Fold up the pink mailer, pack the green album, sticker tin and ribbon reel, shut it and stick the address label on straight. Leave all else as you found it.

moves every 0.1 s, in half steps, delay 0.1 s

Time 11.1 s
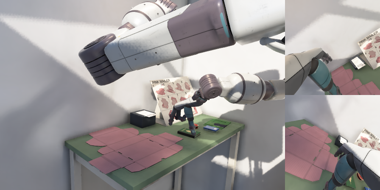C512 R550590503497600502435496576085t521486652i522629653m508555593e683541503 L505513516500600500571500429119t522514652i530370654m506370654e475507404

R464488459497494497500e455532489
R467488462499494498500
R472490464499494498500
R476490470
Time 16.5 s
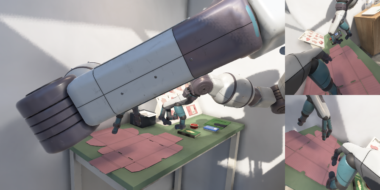C512 R536585487500600499429500570009t524527633i531562622m508550580e665552500 L485582474500600500438500422119t522514652i530370654m506370654e464528344

Ri499491490
Ri499492489
Ri499493489
Ri499494489
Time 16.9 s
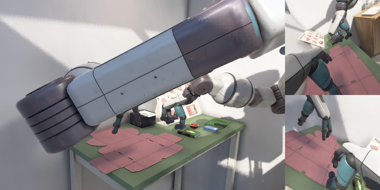C512 R536585487500600499429500570003t524527633i530550609m507550580e665552500 L485582474500600500438500422119t522514652i530370654m506370654e464528344

Ri499495489
R501516498499500496500i499496489 L505522511498500501500
R505542490493500492500i500498490 L513562529496500501500
R507566483488500489500i500500493 L519594542497500503500
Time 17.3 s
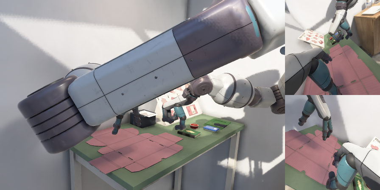C512 R537587486501600499429502570000t524527634i529544594m507550580e665552500 L486584476499600500438499422119t522514652i530370654m506370654e464529345

R507574483488500489500i500502495 L517600543497502503500
R507572483488500489500i500503496 L512588532
R509572481488500489500i501503496e498512486 L507576517
R508568485491500490500i501503496 L503562503
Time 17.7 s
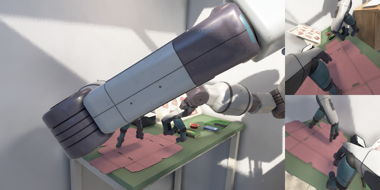C512 R538602482510599490430514570001t524527634i529546586m507550580e665556496 L489603483498600497437497423119t522514652i530370654m506370654e470537355

R504566493i501503496 L499544498501500502500
R501556498i500503496 L500530500
R500542500i500503497 L502532499
R499524502i500502498 L501534498
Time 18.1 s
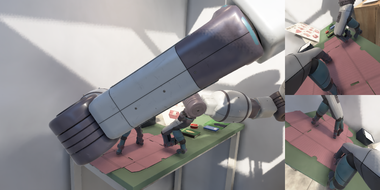C512 R539614480513598487430518569003t524527634i530551581m507550580e665559493 L489610483498600499437498423119t522514652i530370654m507371654e473540356

hold
Lm499497502
hold
L499528498489500505500m498497503
R496502507
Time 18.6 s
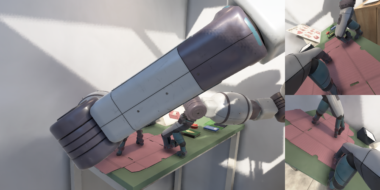C512 R540616480513598487430518569004t524527633i530552580m507550580e665559492 L489611483500600502437502422119t521514652i530370654m506371653e474541354

R490504514 Lm498496503
R482504522
R479506527 Lm498496502
R481504527 Lm498495502
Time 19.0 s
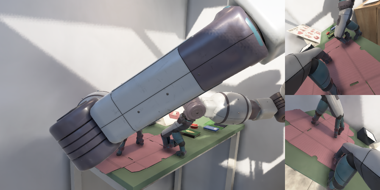C512 R538616481513598487430518569004t524526633i530552580m507550580e664559492 L489610483500600503437502422119t521513652i530370654m506371654e474542354

R487498519 Lt501501500
R490492516
R491486513 L501530502m498494501
R491480513e495490512
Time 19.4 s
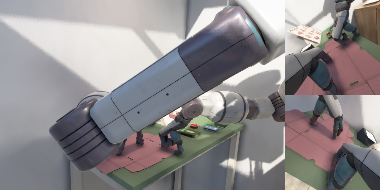C512 R537616483513598487430519569006t525525635i530552580m507550580e662559493 L489610483500600503437503422119t521513652i530370654m506371655e474542354

R491474513 Lm498494500
R488468514
R485464519 Lm498493500
R482464522 Lt501501500
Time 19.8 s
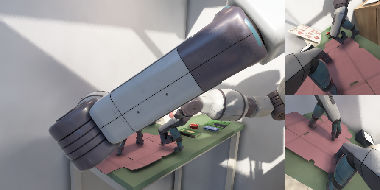C512 R536611484512598487430518569007t525524635i530552580m507550580e661558495 L489610483500600503437502423119t522513652i530370654m506371655e474542354

R483472520
R481472520 Lt500501500m497493500
R478474523
R476480524501502502500
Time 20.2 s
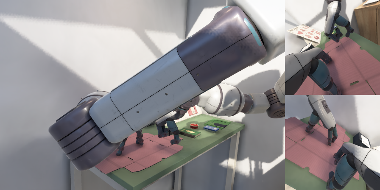C512 R533604488512598487430518569004t524527634i530552580m507550580e658556497 L489610483500600503437502423119t522514652i530370654m507370655e474542354

R473486527506500506500 Lm497493500
R473494527514500512500 Lt500501500
R473500529520500519500 Lm496492500
R475506527522500525500e520504492
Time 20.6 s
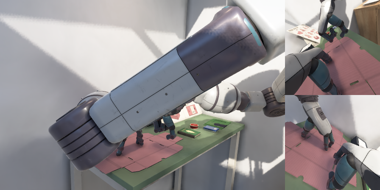C512 R528601493508599492430512570004t524527634i530552580m507550580e656556498 L489610483500600503437502423119t522514652i530370654m506370654e474542354

R473506529525500526500
R471504530525500526500
R473506527525500526500 Lt500501500
R476508524525500526500
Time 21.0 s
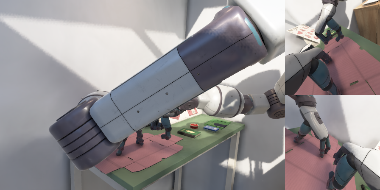C512 R522601499492599508430489570004t524527634i530552580m507550580e659557496 L489610483500600503437502423119t522514652i530370654m506370654e474541354

R478512523525500526500
R479516521522500525500
R481522520519500521500 Lm496492501
R482528518518500518500e510518478
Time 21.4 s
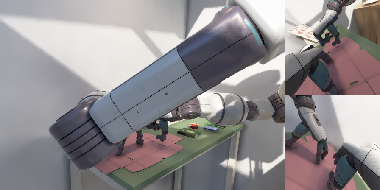C512 R517602504476594524434466567004t524527634i530552580m507550580e662561491 L489610483500600503437502423119t522514652i530370654m506370654e474542354

R488530514512498511500
R491526511 Lm496491500
R493516511501500504500 Lt499500500
R497508505
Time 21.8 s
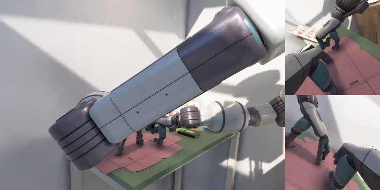C512 R514606506469589532436455563004t524527634i530552580m507550580e663563488 L489610483500600503437502423119t522514652i530370654m506370655e474542354

R506490494497500497500
R516470485493500492500 Lt500499500m497492500
R525470480485500486500
R530480474479500479500 Lm498494500
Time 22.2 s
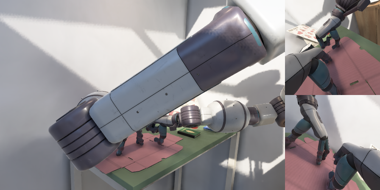C512 R515604505470590530436457564004t524527634i530552580m507550580e664563488 L489610483500600503437502423119t522514652i530370654m505368654e474542354

R533492471476500476500e496478526
R534500467475500474500e493480525 Lt499498500m498497501
R536506466475500474500 Le498492520
R534506469478500475500 Lt499497501m499499501
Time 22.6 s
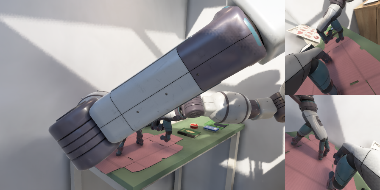C512 R523601498483597517431476569004t524527634i530552580m507550580e664559493 L489611483500600503437502422119t522515651i530370654m505366654e474542354

R532494469485500484500 Lt500496501
R530482474491498492500 Lt500495501m499500501
R526474488496484501500 Lm499501502
R524474503498470507500 Lt500494501m499502502
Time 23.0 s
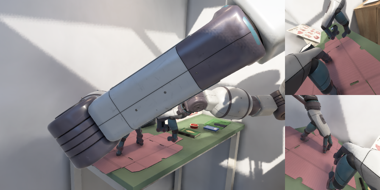C512 R530600490493600506429491570004t524527634i530552580m507550580e665557494 L489611483500600503437502422119t521514651i530370654m505366654e473541354

R523476514499462509500 Lt501494501m499503502
R521476514499460511500
R519476515497460511500e561424542 Lm499504502
R519474513497460511500 Lt500496501
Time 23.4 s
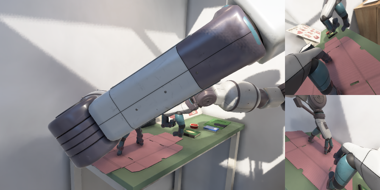C512 R534594491487599505416486552004t524527634i530552580m507550580e677547501 L489610483499600502437501422119t522510652i530370654m505366654e473541354

R519474515497458511500 Lm500505502
R519478513497458511500 Lm500505503
R517480514497458511500 Lm500506503
R515484508497458509500 Lt500498500
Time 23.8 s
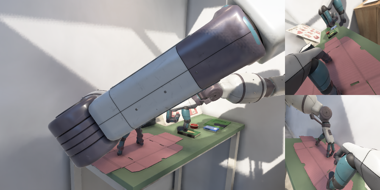C512 R538588492479598500406480526004t524527634i530552580m507550580e687532508 L489610484499600502437501422119t522510652i530370654m505367654e473541355

R512488507497460509500 Lt500499500
R510492505497460511500 Lm500506502
R507496502497462511500 Lt501497501m500507502
R502500501497464509500 Lt501497501
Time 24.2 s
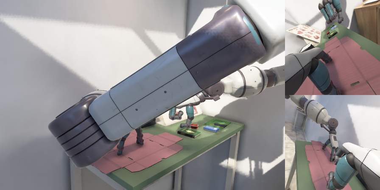C512 R541585492473596493404473499004t524527634i530552580m507550580e691518514 L489610484499600502437501422119t522510652i530370654m506368654e473541354

R499504496496466507500 Lt501497501m500507503
R496508495498466507500 Lm500507503
R495512489499466509500e485520498 Lm500508503
R492516486497464509500e487550485
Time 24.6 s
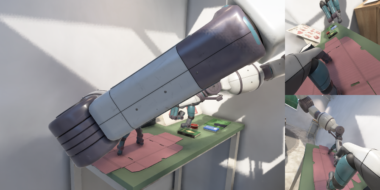C512 R542585491470594486409468476004t524527634i530552580m507550580e688509519 L489610484499600502437502422119t522510652i530370654m506368654e473541355

R492522480497462509500
R490522480499460511500 Lm500509503
R489524476499458511500
R487526477499458511500
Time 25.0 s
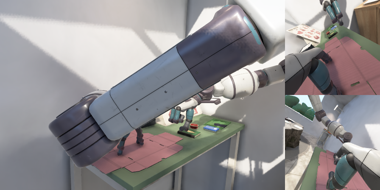C512 R541588486468592477421461453004t524527634i530552580m507550580e685520516 L489610484499600503437502422119t522510652i530370654m506368654e473541354

R488522481499464509500 Lm500509502
R493516490499480504500 Lt501497501
Lt500499500m500510502
R499502502499498498500 Lt500497501
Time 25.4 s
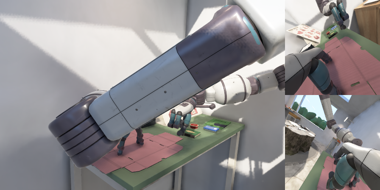C512 R539592482468590469436456437004t524527634i530552580m507550580e678528514 L489610484500600502437502422119t522510652i530370654m506369654e473541355

hold
hold
Lt501498500m500510503
hold
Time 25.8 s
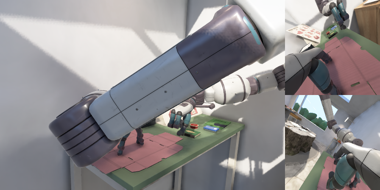C512 R539592482469590469437456436004t524527634i530552580m507550580e677528514 L489610484499600502437502422119t522510652i530370654m506369654e473541355

R497504503
R495506506 Lt501496501
Lt501497501m500511503
Lt501496501
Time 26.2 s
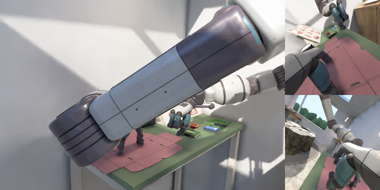C512 R539592482469590469437456436004t524527634i530552580m507550580e677528514 L489610484499600502437502422119t522510652i530370654m506368654e473541355

hold
Lm500511503
Lm500512503
hold
hold
Lt500497501
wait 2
Lm500512503
Lt500498500
Lt500499500m501513503
hold
Lt500497501
hold
Lt500497500
Lt500498500
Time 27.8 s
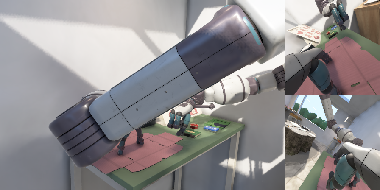C512 R539592482469590469437456436004t524527634i530552580m507550580e677528514 L489610484500600503437502422119t522510652i530370654m506369655e473541355

Lm500513502
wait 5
Lt500496501
hold
hold
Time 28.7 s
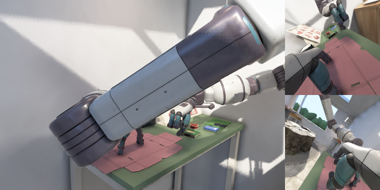C512 R539592482469590469437456436004t524527634i530552580m507550580e677528514 L490610484499600502437502422119t522509652i530370654m506369654e473541355

hold
Lm501513503
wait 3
R504504499500514494500
R509506495500528487500e528468510
R514506492501536483500
R514506490501536483500
